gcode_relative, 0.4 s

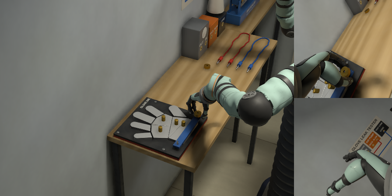R 479 -72 482, 58 79 17, 81 -59 -5, 81, tips 13 -10 103, 18 89 104, 3 89 105. L 437 263 48, -1 -1 -100, -94 34 1, 35, tips 13 -15 104, 20 -63 105, 5 -63 106. Base. Camera -44 1471 1096, 40 -69 -60, -87 -49 -2

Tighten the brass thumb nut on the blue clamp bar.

T1 G91 G1 X0.6 Y-0.8 Z-0.3
T2 G91 G1 X1.1 Y0.2 Z0.1 A0.1 B-0.6 C12.4 S23.7
T2 M100 (thumb) 0.0 -4.7 0.0
T2 M100 (index) -0.2 6.4 0.0
T2 M100 (middle) 0.8 8.2 -0.7
